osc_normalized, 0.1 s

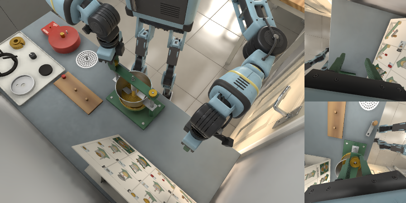R 424 -53 219, 0 1 -100, -100 -6 0, 27. L 593 307 153, 0 0 -100, 93 -36 0, 60. Base. Camera 832 217 884, -42 -11 -90, -32 95 3

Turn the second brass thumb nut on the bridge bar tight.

[0.002, 0.001, 0.005, 0.000, 0.000, 0.000, 1.00, 0.000, 0.000, 0.000, 0.000, 0.000, 0.000, -0.08, 0.000, 0.000, 0.000]
